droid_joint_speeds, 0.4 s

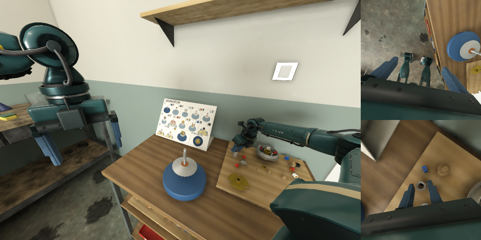R joints 82 87 -95 78 -87 58 1, 435 -616 62, 32 -5 -95, -19 -98 -2, 32. L joints 122 17 -93 87 -60 98 -108, 416 23 332, 0 0 -100, 0 -100 0, 110. Torso joints 316. Base. Head -30 25. Camera 109 -46 517, 79 -45 -42, -50 -87 0

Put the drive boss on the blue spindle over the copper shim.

[-0.06, -0.02, -0.03, -0.03, 0.02, -0.08, -0.01, 0.70, 0.00, 0.00, 0.00, 0.00, 0.00, 0.00, 0.00, 0.00, 0.000, 0.000, 0.000, 0.000, 0.00, 0.00]
